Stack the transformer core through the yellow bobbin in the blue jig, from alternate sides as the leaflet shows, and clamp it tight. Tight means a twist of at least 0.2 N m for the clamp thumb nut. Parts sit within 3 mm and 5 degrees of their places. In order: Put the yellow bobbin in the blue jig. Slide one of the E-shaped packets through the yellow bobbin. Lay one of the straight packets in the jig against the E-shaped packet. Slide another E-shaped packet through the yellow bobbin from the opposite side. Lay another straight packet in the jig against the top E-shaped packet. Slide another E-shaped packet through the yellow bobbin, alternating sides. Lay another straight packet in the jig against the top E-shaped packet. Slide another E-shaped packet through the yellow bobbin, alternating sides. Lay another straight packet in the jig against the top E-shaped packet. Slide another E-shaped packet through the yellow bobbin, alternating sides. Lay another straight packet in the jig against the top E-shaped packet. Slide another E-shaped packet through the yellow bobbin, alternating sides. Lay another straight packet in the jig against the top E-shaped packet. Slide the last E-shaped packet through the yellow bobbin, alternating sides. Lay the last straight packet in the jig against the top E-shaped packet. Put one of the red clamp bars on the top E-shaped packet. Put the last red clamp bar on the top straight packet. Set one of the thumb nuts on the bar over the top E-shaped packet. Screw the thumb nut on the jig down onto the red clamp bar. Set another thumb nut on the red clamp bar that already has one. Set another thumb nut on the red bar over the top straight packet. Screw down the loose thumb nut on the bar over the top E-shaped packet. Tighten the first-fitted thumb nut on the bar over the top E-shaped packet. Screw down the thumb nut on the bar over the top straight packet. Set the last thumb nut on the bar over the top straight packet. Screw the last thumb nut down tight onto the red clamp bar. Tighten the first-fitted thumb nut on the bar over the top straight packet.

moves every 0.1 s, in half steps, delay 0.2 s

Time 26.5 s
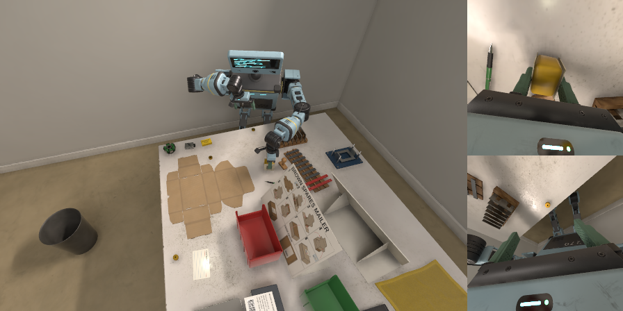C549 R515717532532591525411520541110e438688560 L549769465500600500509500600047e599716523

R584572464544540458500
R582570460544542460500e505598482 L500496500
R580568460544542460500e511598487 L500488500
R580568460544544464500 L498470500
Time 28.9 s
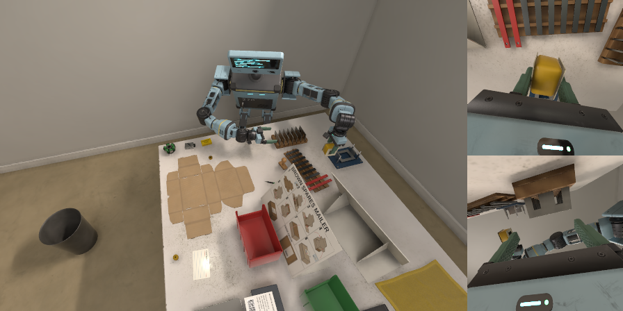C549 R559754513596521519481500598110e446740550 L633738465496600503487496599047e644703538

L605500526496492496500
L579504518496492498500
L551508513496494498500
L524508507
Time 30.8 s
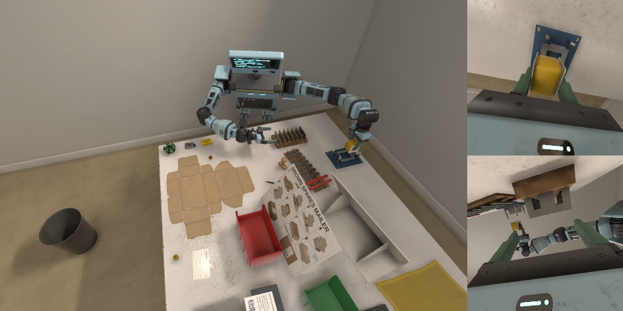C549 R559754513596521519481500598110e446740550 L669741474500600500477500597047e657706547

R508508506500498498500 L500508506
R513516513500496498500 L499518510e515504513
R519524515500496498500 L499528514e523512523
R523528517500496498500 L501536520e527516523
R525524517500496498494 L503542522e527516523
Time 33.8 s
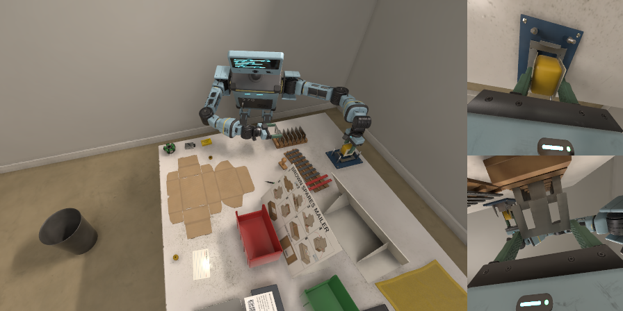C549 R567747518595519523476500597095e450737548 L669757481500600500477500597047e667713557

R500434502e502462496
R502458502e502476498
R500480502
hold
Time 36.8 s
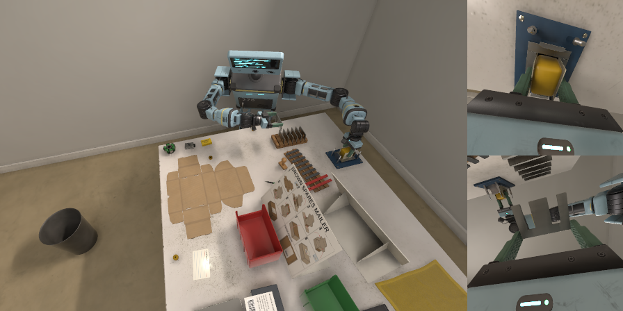C549 R566725518595519523476500597096e449724547 L670765481499600500477500597047e667716557

R500420498 L500506502
R500400498500498500500 L500504502
R500388500500498500500e524430499 L500504502502502500510
R502382502500498500500e526424505 L498502502502502500509e498498498
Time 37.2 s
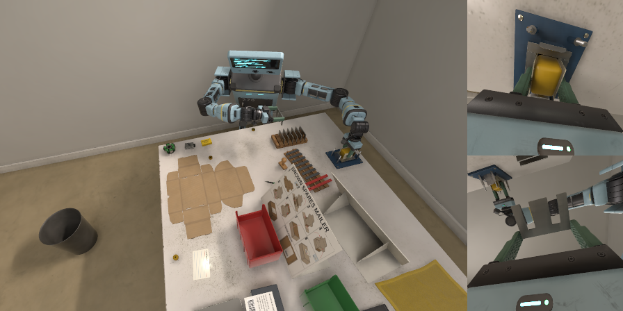C549 R566712517595519524475500597095e451717547 L670766481499600500477500597047e667716558

R500380500
R500382500
R500384502500502498500
R500396506
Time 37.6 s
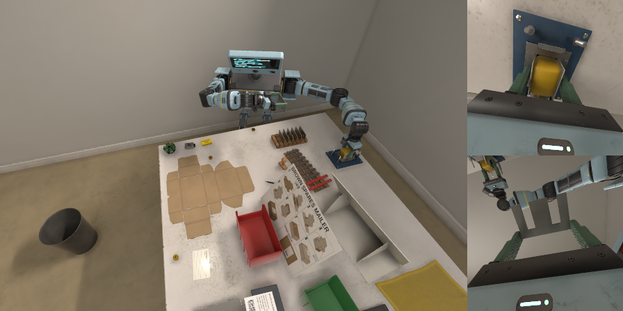C549 R566686517595519525474500597095e456702548 L670767481499600500477499597056e667716557

R498410506500502498500
R498438502 L500494500
R500462500500502500500 L500484500
R500482500 L500464498
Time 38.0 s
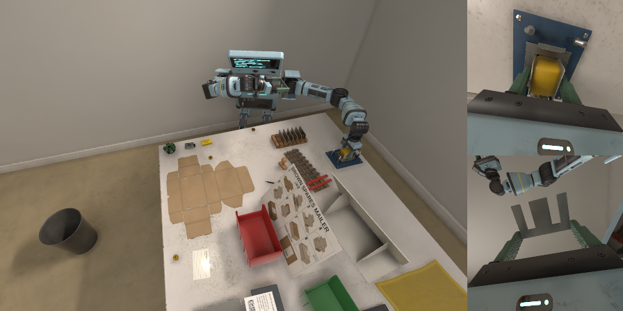C549 R566664518595519524476500597095e462690551 L670767481499600501477499597056e667716557

L500446498
L496428500
L490422499500504500500
L470436498502514500500
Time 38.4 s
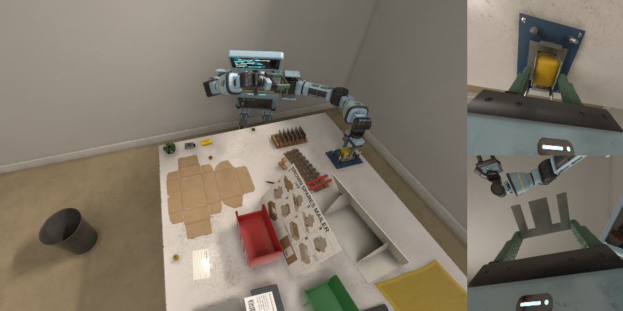C549 R566661518595519523476500597096e464687552 L670757481499600500477499597056e667714557

L446462497506526500540
R500500500 L416492500506542500540e487488487
L392516504506552500540e490496491
L379526510504558500531e491504489
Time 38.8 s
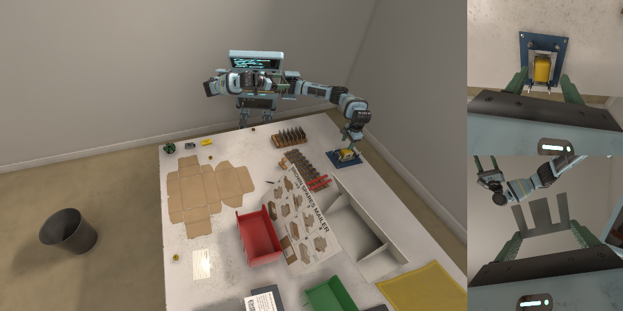C549 R566661518595519523476500597096e464687552 L661746480499600503492497600071e664710554

L375530515502562502500e491510487
L377530521500562502500e491510487
L376530525500562502500e485504483
L376530529498562504500e481504479
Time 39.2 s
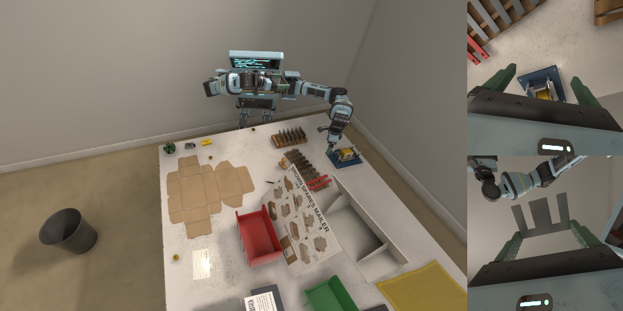C549 R566661518595519523476500597096e464687552 L638751482501600505531495595109e661710551

L378530532498560504500e477504477
Re498494504 L382530532498560504500
L388530532496556504500
L410530527496544504500
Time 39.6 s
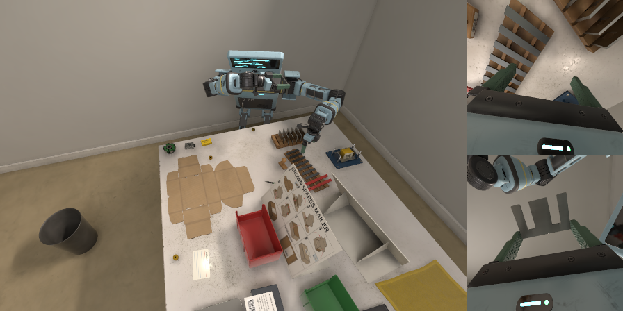C549 R566661518595519523476500597096e464687552 L611757489502600503571497571109e657711547

L435528521498532504500
L463520512500518502500
L484512505500508502500
hold
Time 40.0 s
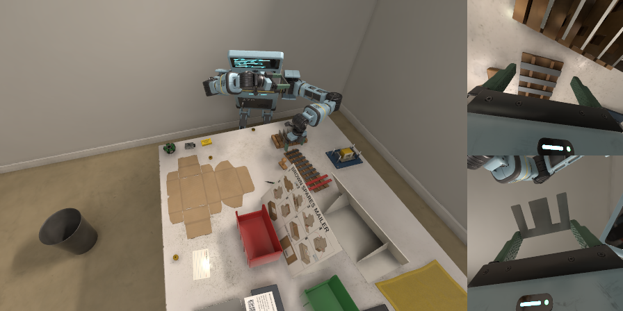C549 R566661518595519523476500597096e464686552 L590764495500600500592500540109e651713541

hold
hold
hold
hold
hold
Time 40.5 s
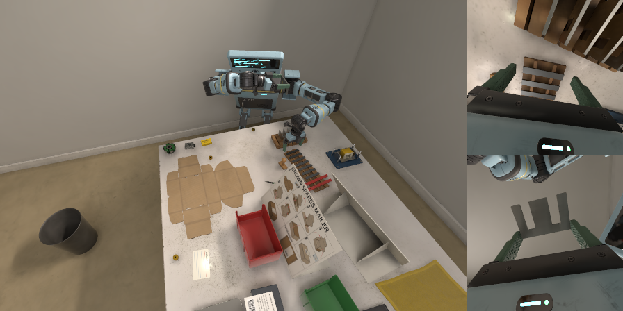C549 R566661518595519523476500597096e464686552 L589765495500600500592500539109e651713541

hold
L500506496
L502512494
L504520492500498500500
L505524488500498500494
L505524490
L502522494500498500500
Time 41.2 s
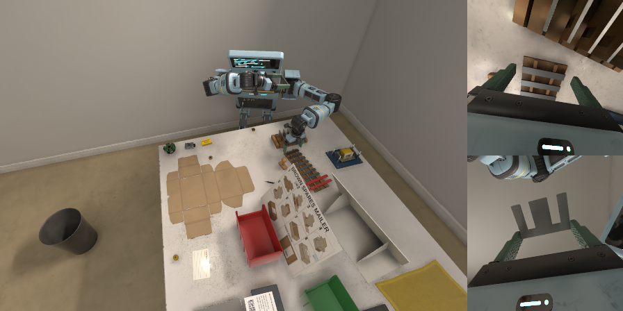C549 R566661518595519523476500597096e464686552 L589767494500600500592500539109e651714540

L500516498
L500508498500500500478
hold
hold
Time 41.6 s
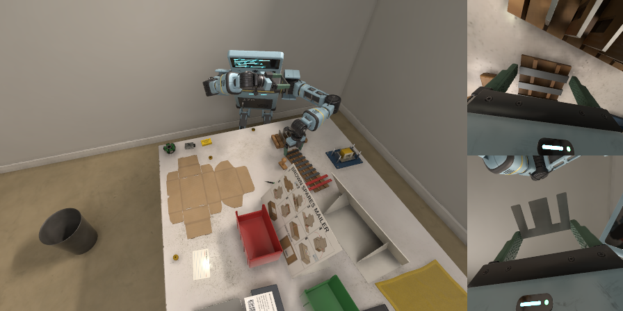C549 R566661518595519523476500597096e464686552 L590772492500600500591500540103e650716540

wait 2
L500496500
L500488502
L500472504e500480502
L504454508
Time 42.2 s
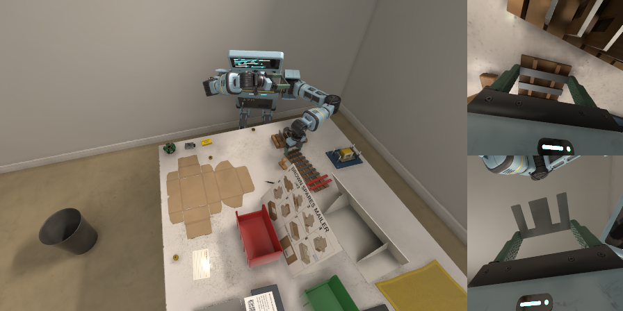C549 R566661518595519523476500597096e464686552 L590772492500600500592500540095e650717540

L513434527
L522424547502500498500
L530420572
L537424588
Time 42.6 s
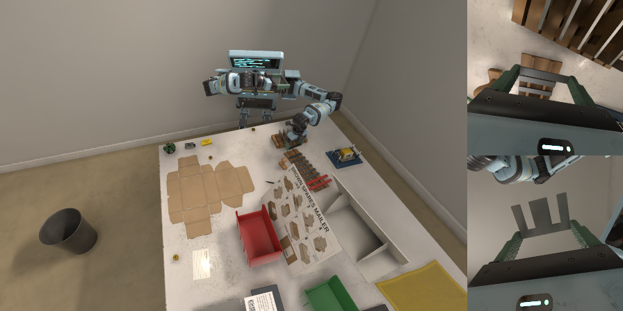C549 R566661518595519523476500597096e464686552 L591763495500600500592500540095e652712542

L539436590e549482557
L534448582
L525464559502500500500
L514478535
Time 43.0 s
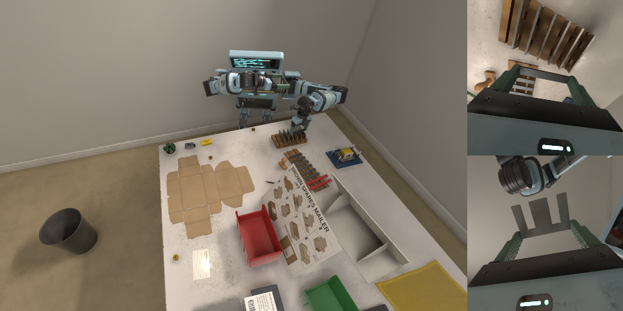C549 R566661518595519523476500597096e464686552 L600746515500600500592500540095e662708553

L507490516
L502496504500500500500
L500500500
hold
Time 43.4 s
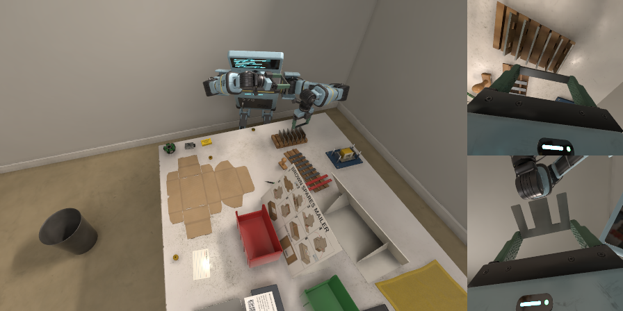C549 R566661518595519523476500597096e464686552 L603742522500600500592499540095e666707558

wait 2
B499500499
B497502497
B495505495
B492508492
B489511488
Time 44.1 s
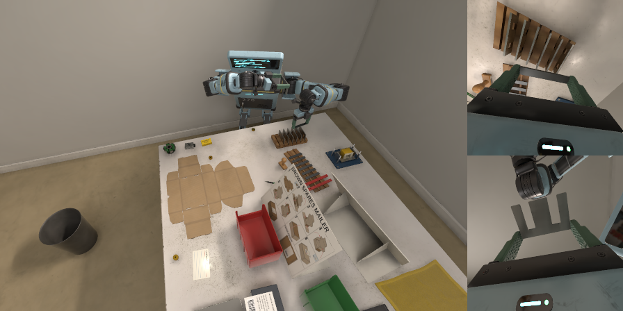C549 R565661518595519523477500597096e464686553 L603742521500600500592500540095e667707558

B486513485
B484515482
B482518479
B480520477
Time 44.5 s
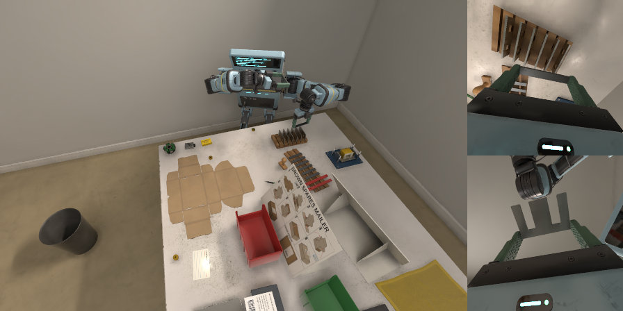C549 R567661521596519520480500598096e466686559 L604742523500600500593500537095e669707558

B477522475
B474525472
B473527469
B471529467
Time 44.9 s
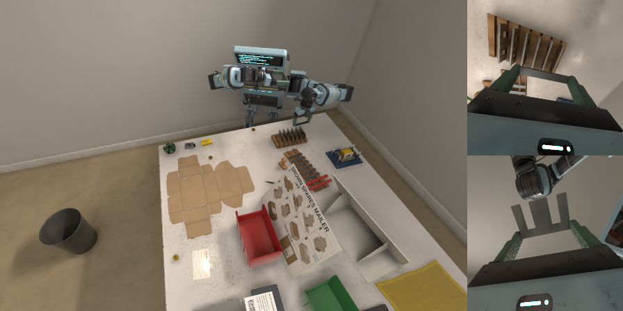C549 R568661527597519513487500599096e471686572 L606742526500600500595499530095e673707556

B469530465
B467532463
B466534461
B465536460
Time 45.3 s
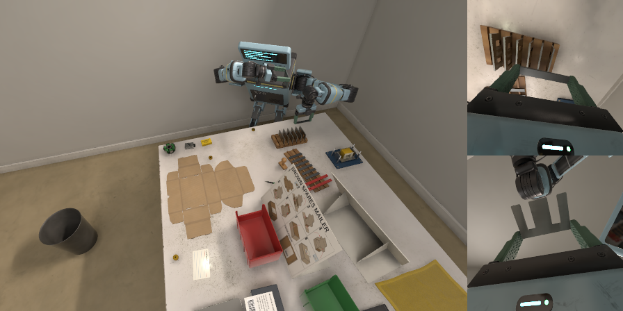C549 R572661535598519503497500600096e479686590 L609742531500600500598500520095e679707554

B464537458
B462538457
B461539456
B461540455
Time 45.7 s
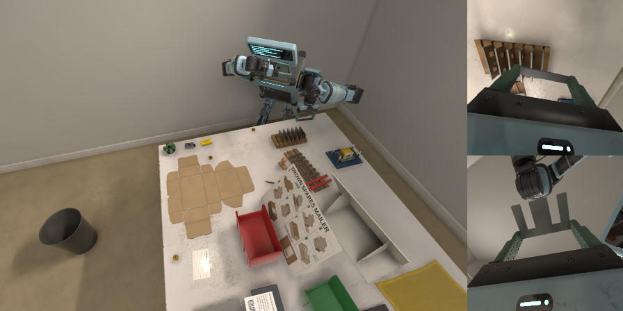C549 R577661545598519491509500600096e492686610 L613742536500600500600500508095e686707550

L500500500500500502500 B460541454
B459541454
B460541454
B460541454
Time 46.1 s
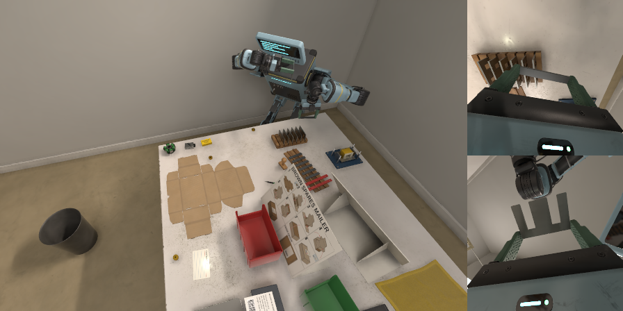C549 R584661554596519477523500597096e509686631 L619742541500600500600500494095e693707544

B459541453
B460541454
B460541454
L500500498 B461540455
